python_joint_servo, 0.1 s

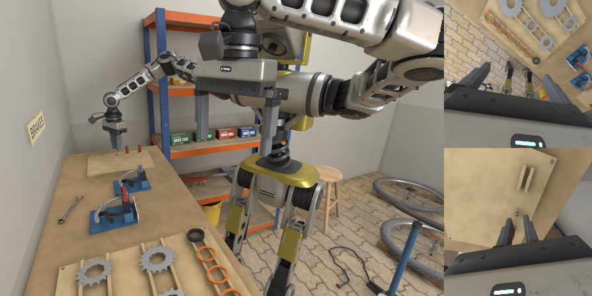R joints 22 107 -62 80 116 -56 -31, 239 -647 908, 1 0 -100, 3 -100 0, 22. L joints 114 26 -93 80 -69 101 -124, 476 111 1167, 0 0 -100, 0 -100 0, 110. Torso joints 448. Base. Camera 785 310 1283, -77 -54 -34, -59 81 4
right.servo_j([0.380, 1.860, -1.074, 1.404, 2.024, -0.980, -0.541])
right.gripper.move(0.022)
left.servo_j([1.998, 0.450, -1.631, 1.400, -1.211, 1.757, -2.167])
left.gripper.move(0.110)
torso.move(0.448)
base.move(0.000, 0.000, 0.000)

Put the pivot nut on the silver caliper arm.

right.servo_j([0.378, 1.852, -1.076, 1.402, 2.019, -0.974, -0.538])
